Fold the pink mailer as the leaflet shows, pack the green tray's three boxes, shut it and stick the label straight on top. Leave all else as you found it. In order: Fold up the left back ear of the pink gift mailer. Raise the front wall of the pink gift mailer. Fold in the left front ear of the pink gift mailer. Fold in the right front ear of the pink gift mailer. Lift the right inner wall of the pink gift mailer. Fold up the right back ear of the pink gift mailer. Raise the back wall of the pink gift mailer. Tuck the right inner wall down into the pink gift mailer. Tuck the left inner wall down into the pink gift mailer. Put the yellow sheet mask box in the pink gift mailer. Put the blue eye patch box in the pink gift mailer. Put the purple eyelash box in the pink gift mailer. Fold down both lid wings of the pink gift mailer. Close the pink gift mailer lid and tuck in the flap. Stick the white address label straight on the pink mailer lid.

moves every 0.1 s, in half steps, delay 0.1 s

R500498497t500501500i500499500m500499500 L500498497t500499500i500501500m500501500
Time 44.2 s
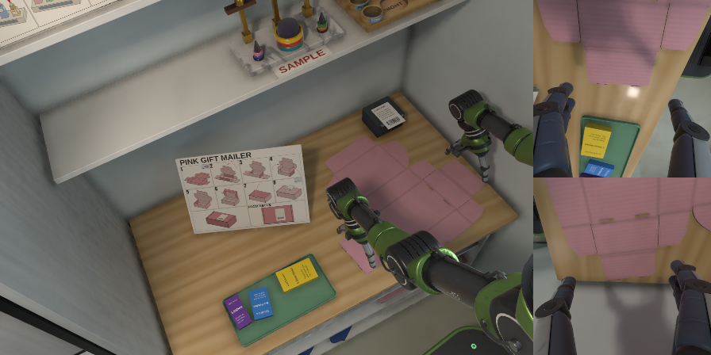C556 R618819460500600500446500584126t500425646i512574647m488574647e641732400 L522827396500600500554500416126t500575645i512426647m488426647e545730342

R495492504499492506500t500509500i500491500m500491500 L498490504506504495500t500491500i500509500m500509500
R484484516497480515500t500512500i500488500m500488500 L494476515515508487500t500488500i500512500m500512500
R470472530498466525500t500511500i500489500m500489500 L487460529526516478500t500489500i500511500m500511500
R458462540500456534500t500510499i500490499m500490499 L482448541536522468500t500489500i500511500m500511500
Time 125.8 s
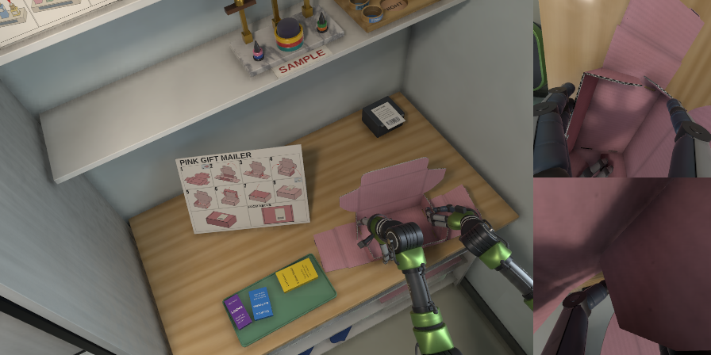C556 R588841430442556559421480442000t500492644i512507646m488507646e661819321 L536832402492599515448483583126t500573646i512428647m488426646e566811300

L500498500500502500500t500504499i500496499m500499500
L496500501501508502500
L491502505501512502500t500505498i500495498m500496498
L488504505498516501500m500496498
L487502506498514501500t500503498i500497498m500496497
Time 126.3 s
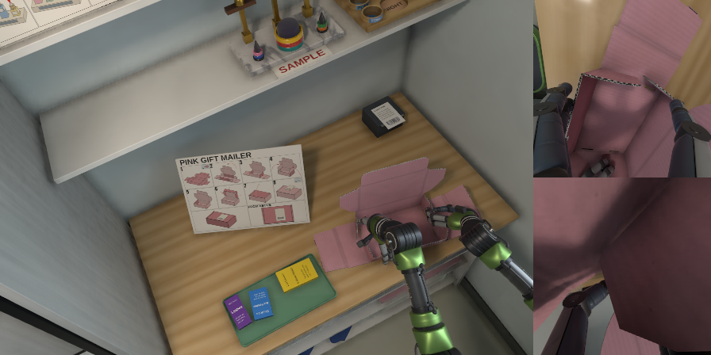C556 R588841430442556559421480442000t500492644i512507646m488507646e661819321 L535832403492598516451482585126t500577645i512424646m488424646e565811300

L485502507500514500500m500498499
L488502507499510498500
L491504505496506498500
L497504503492502496500m500502501
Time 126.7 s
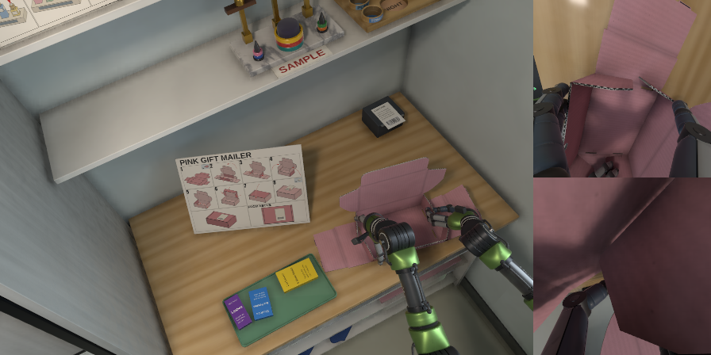C556 R588842430442556559421480442000t500492644i512507646m488507646e661819321 L533833404493599515458483589126t500580643i512422644m488419643e564810301

L500506500491500495500m500503501
L500506500491500495500
L502506499491500495500m500503501
L500504500t500501500i500498500m500502501
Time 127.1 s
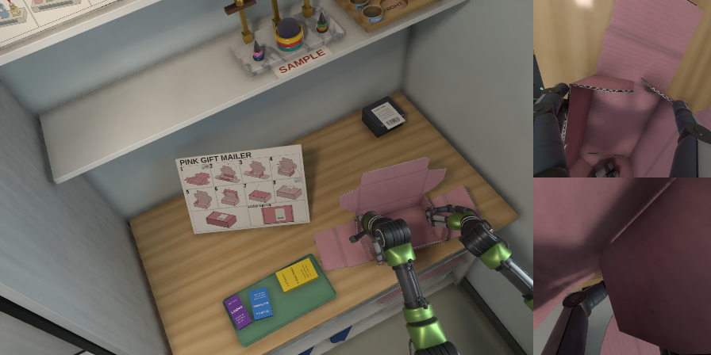C556 R588842430442556559421480442000t500492644i512507646m488507646e661819321 L533834404495599510458489590126t500580643i512422644m488420643e562809304

L502504499496498498500t500497502i500501501m500503502
Lt500493503i500505502m500506502
Li500505502m500505502
Lm500505502
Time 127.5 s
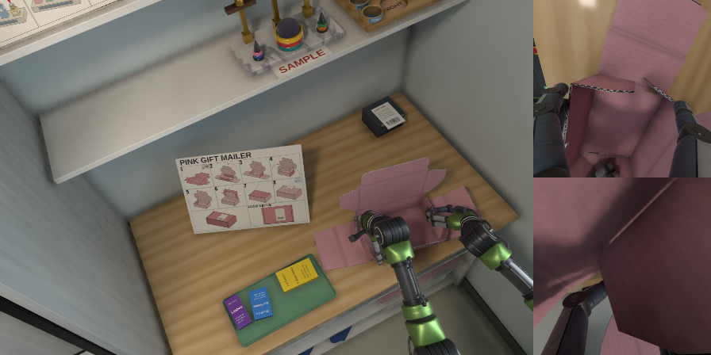C556 R588842430442556559421480442000t500492644i512507646m488507646e661819321 L533834405496600508458491590126t500581643i512422645m488421644e562808305

L500506497496500498500t500496502m500502501
Li500499500
Lt500498501m500501501
Rt500513494i500487494m500488494
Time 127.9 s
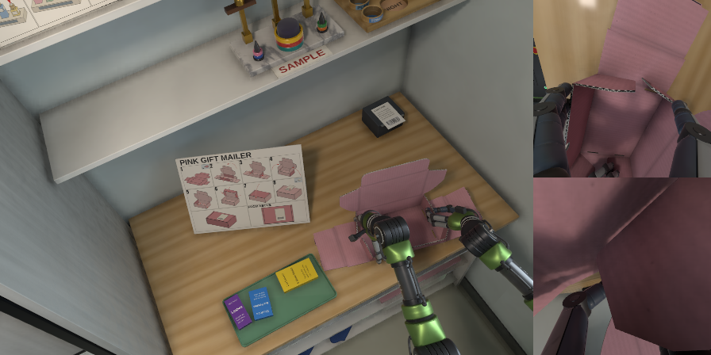C556 R588842430442556559421480442000t500492644i512507646m488507646e661819320 L533834405496600508458491590126t500579643i512425646m488423645e562808305

Lt500498501i500499499
R499500498
Rt500507497i500493497m500493497
Rt500501500i500499500m500499500
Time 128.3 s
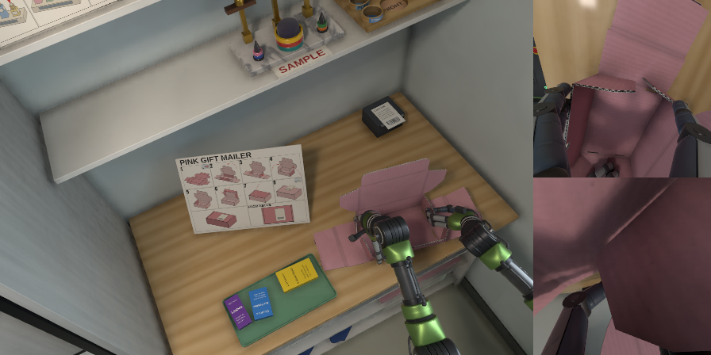C556 R588842430442556559421480442000t500492644i512507646m488507646e661819321 L533834405496600508458491590126t500580643i512424645m488422645e562808305

Rt500499500i500501500m500501500 Lm500501500
Rt500498500i500503500m500503500
Rt500497500i500504500m500504500 Lt500498501
Rt500493500i500508500m500508500
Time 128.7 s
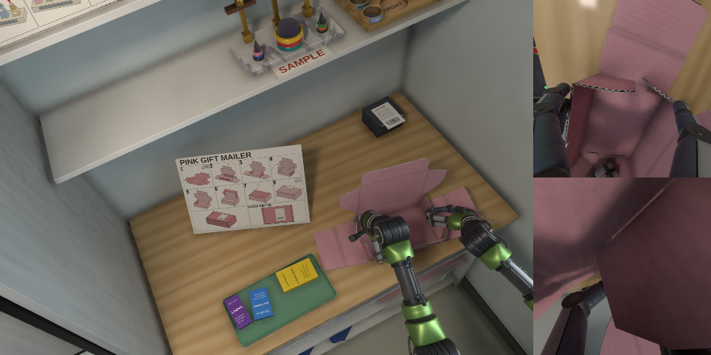C556 R588842430442556559421480442002t500490645i512509646m488509646e661819321 L533834405496600508458491590126t500580643i512423645m488422644e562808305

Rt500490500i500511500m500509500 Lt500497501
Rt500493500i500511500 Lt500496502m500502501
Ri500508500 Lt500495503i500501501m500503502
Ri500502500 Lt500492504i500503502m500505503
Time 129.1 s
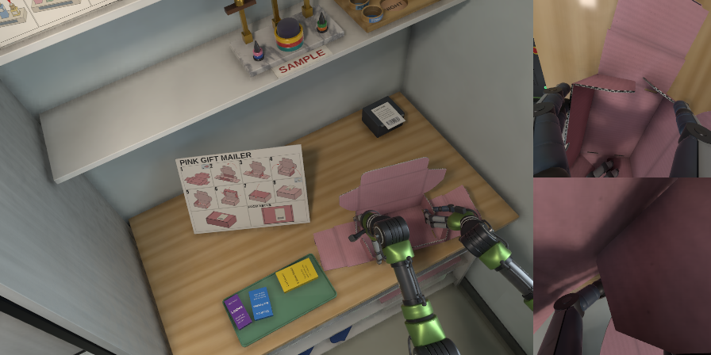C556 R587842430442556559421480442020t500481645i512519646m488517646e661819321 L533834405496600508458491590126t500581642i512423645m488422644e562808305

Rt500498500m500502500 Lt500493503m500505502
Ri500498500 Li500502501m500504502
R505496496t500497500i500501500m500503500 Lt500495502
R509490490i500501500 Lt500496502i500499500m500502501
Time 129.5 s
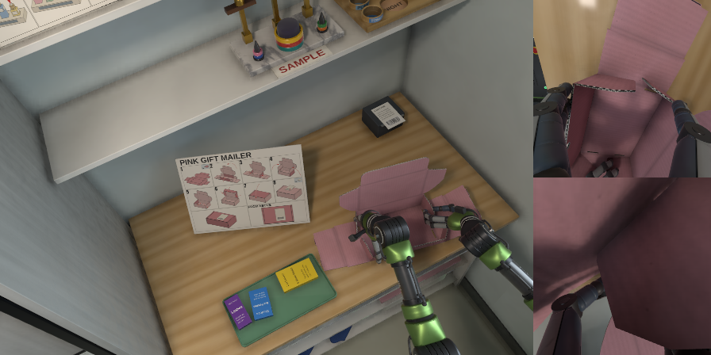C556 R587842430442556559421480442024t500479645i512521646m488520646e661819321 L533834405496600508458491590126t500579643i512426646m488423645e562808305

R522478476t500496500i500503500m500504500
R536464462 Lt500497502
R544442456503500500500t500495500i500505500m500505500 Lm500502501
R541414458507502499500
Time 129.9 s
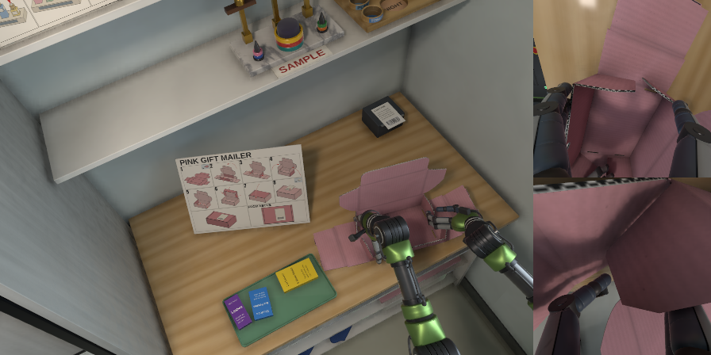C556 R591839427442556559421480442031t500476645i512523646m488523646e663820318 L533834405497600508458491590126t500580643i512424646m488423645e562808305

R528402469510502499500 Li500500499
R516418479 L500506497
R510446487506502501500 Li500499499
R505470493
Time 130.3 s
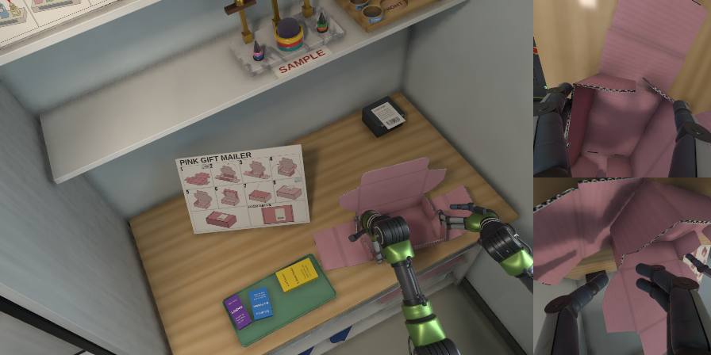C556 R596824421442553562421482442038t500472645i512527646m488527646e667821314 L533834405496600508458491590126t500580643i512425646m488423645e562808305

hold
R502492499
hold
hold
